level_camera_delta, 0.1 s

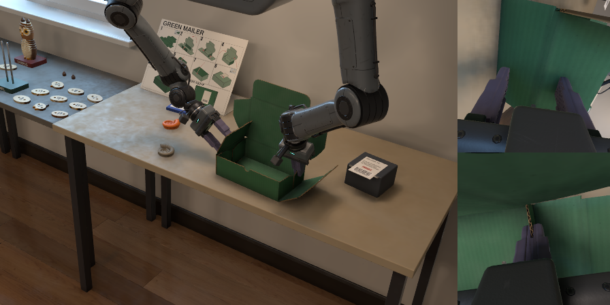R 262 912 1498, 22 92 32, 83 0 -56, 2. L 30 890 1618, 70 53 -48, 44 -85 -30, 60. Base. Camera 973, 2 50 87, 100 -5 0

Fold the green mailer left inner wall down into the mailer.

R500500500500500500498 L501500500500500500501 B500500500
